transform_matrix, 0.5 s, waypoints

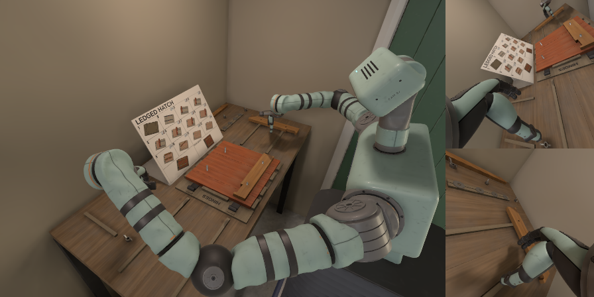R 517 -380 80, -1 0 -100, 46 -89 -1, 63, tips 12 1 105, 18 77 106, 4 77 105. L 618 354 212, 0 -1 -100, -58 82 -1, 74, tips 12 4 104, 18 -82 105, 3 -83 105. Base. Camera 191 628 713, 41 -68 -60, -85 -52 1
right matrix: 0.890 0.456 -0.012 0.517 0.456 -0.890 0.003 -0.380 -0.009 -0.008 -1.000 0.080; gripper: 0.063; thumb: 0.012 0.001 0.105; index: 0.018 0.077 0.106; middle: 0.004 0.077 0.105
left matrix: -0.817 -0.577 0.003 0.618 -0.577 0.817 -0.007 0.354 0.002 -0.007 -1.000 0.212; gripper: 0.074; thumb: 0.012 0.004 0.104; index: 0.018 -0.082 0.105; middle: 0.003 -0.083 0.105
base: 0.000 0.000 0.000

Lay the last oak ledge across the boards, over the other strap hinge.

right matrix: 1.000 0.008 0.000 0.546 0.008 -1.000 -0.003 -0.515 0.000 0.003 -1.000 0.068; thumb: 0.013 0.001 0.105
left matrix: -0.817 -0.577 0.003 0.618 -0.577 0.817 -0.006 0.354 0.001 -0.006 -1.000 0.212
